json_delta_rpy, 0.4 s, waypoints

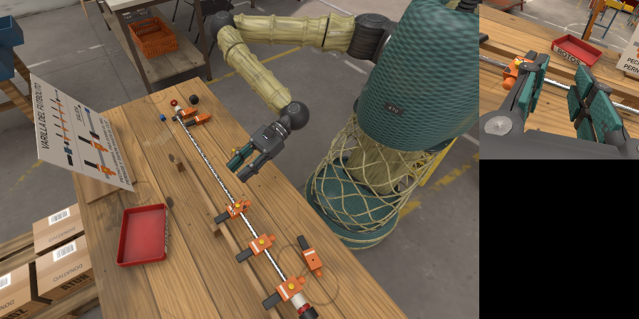R 728 -174 140, 94 -3 -33, -5 -100 -3, 36. Base. Camera 983 157 734, -38 -48 -79, -75 66 -4

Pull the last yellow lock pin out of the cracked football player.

{"arm": {"position": {"x": 44.0, "y": 64.7, "z": -4.1}, "rotation": {"roll": -2.0, "pitch": -18.9, "yaw": 2.0}}}
